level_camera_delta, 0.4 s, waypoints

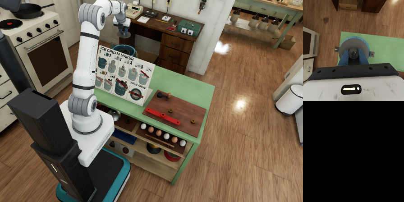R -131 643 1256, 8 90 42, 98 0 -20, 30. Base. Camera 1751, 8 73 68, 99 -11 0

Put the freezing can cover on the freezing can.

R500593496500500500471 B500500500
